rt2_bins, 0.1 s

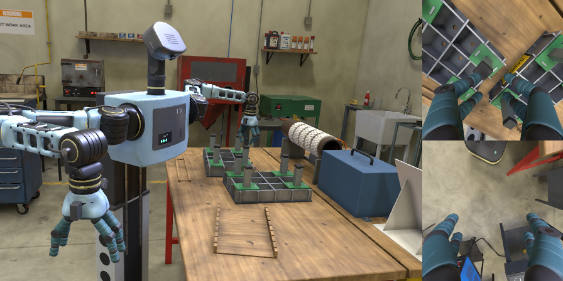R 273 -508 214, 0 0 -100, 91 41 0, 112, tips 19 -64 131, 19 64 131, -19 64 131, -19 -64 131. L 161 634 196, 0 0 -100, 98 -22 0, 36, tips 19 26 131, 19 -26 131, -19 -26 131, -19 26 131. Base. Camera 770 -928 619, -45 86 -25, 88 48 6

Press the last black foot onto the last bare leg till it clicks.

0 128 128 128 128 128 128 0 128 128 128 128 128 128 128 128 128 128 128 128 135 119 133 128 128 128 149 129 129 128 128 126 128 128 127 128 128 130 128 128 128 128
